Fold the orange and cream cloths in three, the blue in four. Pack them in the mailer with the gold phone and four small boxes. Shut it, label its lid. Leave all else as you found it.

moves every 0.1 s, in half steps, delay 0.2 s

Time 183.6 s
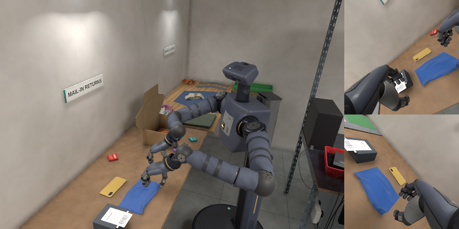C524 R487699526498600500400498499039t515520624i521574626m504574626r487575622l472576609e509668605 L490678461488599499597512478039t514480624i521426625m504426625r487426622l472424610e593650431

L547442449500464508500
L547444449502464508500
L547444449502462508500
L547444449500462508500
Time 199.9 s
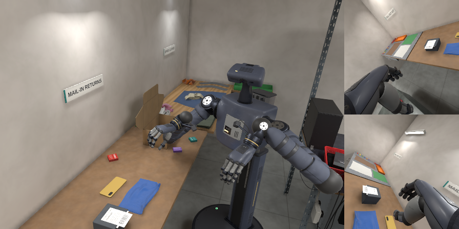C524 R487665513455582465435443449039t515520624i521574626m504574626r487575622l472576609e503697595 L567655448493600495578509561080t515501624i522406625m504406625r487405622l472404606e653650436

R498500504 B500500510
R498500504 L496500502 B495500502
B481500500
B466500500
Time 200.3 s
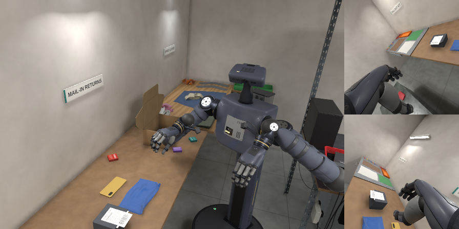C524 R491665505457582462439443445039t515520624i521574626m504574626r487575622l472576609e502697588 L575655445493600494574509567080t515501624i522406625m504406625r487405622l472404606e662650439

B459500500
B462500500
B474500500
hold
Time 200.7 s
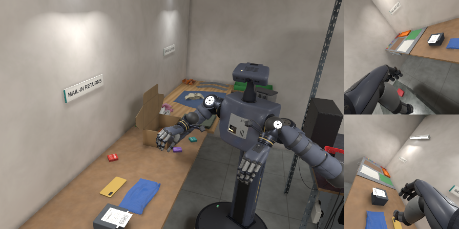C524 R500665513458582462439443445039t515520624i521574626m504574626r487575622l472576609e510697596 L584655454493600494574509566080t515501624i522406625m504406625r487405622l472404606e670650447

B500500497
B502500492
B501500486
B500500482
